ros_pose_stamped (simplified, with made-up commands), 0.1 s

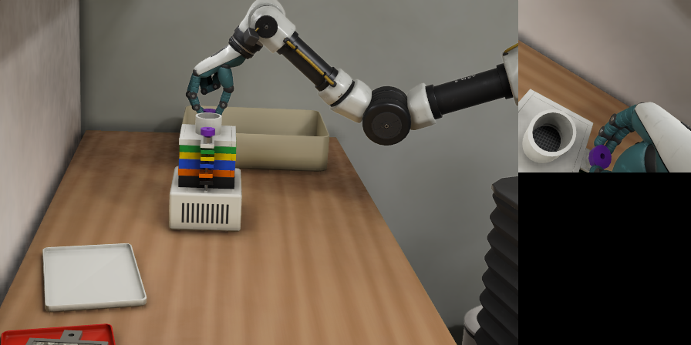R 639 -447 209, 0 0 -100, 95 -32 0, 19, tips 15 31 124, 24 65 125, 7 66 125, -10 43 56, -22 42 51. Base. Camera 948 1263 623, -23 -93 -30, -97 22 5
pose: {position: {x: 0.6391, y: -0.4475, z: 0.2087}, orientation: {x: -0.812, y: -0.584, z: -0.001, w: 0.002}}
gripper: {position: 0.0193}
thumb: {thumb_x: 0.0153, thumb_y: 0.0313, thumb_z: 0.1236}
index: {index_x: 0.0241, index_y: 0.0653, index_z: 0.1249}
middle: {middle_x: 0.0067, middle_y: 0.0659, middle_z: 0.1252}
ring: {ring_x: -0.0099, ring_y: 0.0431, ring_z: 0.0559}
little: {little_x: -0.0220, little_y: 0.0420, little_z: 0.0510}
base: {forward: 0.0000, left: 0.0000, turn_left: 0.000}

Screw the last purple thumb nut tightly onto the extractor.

pose: {position: {x: 0.6400, y: -0.4458, z: 0.2097}, orientation: {x: -0.937, y: -0.350, z: 0.002, w: -0.004}}
gripper: {position: 0.0048}
thumb: {thumb_x: 0.0177, thumb_y: 0.0509, thumb_z: 0.1167}
index: {index_x: 0.0225, index_y: 0.0554, index_z: 0.1220}
middle: {middle_x: 0.0062, middle_y: 0.0547, middle_z: 0.1212}
ring: {ring_x: -0.0100, ring_y: 0.0433, ring_z: 0.0557}
little: {little_x: -0.0216, little_y: 0.0421, little_z: 0.0512}
base: {forward: -0.0002, left: 0.0000, turn_left: 0.000}
